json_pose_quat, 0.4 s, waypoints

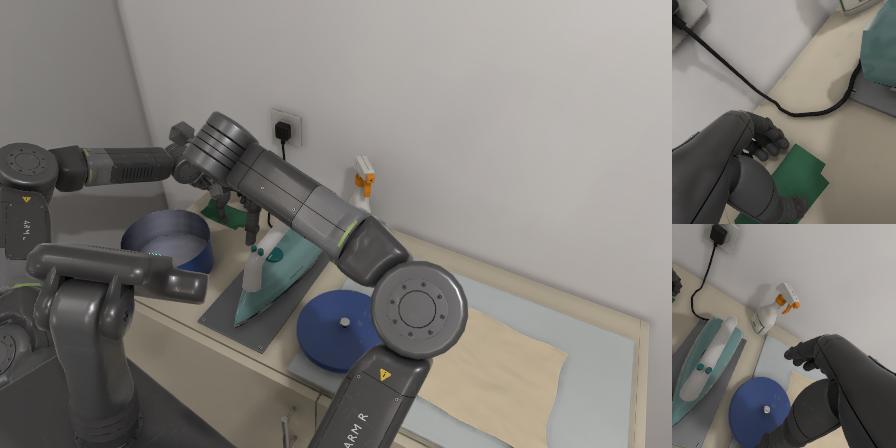R 429 82 298, 0 0 -100, 100 0 0, 96, tips 15 -12 123, 21 106 124, 4 106 125, -13 107 122, -28 104 102. L 624 394 9, 2 0 -100, -98 22 -2, 57, tips 15 -11 125, 21 -83 125, 4 -83 125, -13 -83 122, -28 -85 109. Camera -12 -327 836, 62 41 -68, 58 -81 4
{"right": {"position": [0.429, 0.082, 0.298], "rotation": [0.000, 0.708, 0.707, -0.001], "gripper": 0.096, "thumb": [0.015, -0.012, 0.123], "index": [0.021, 0.106, 0.124], "middle": [0.004, 0.106, 0.125], "ring": [-0.013, 0.107, 0.122], "little": [-0.028, 0.104, 0.102]}, "left": {"position": [0.624, 0.394, 0.009], "rotation": [0.008, -0.626, 0.780, -0.008], "gripper": 0.057, "thumb": [0.015, -0.011, 0.125], "index": [0.021, -0.083, 0.125], "middle": [0.004, -0.083, 0.125], "ring": [-0.013, -0.083, 0.122], "little": [-0.028, -0.085, 0.109]}}

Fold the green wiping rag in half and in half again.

{"left": {"position": [0.623, 0.394, 0.001]}}
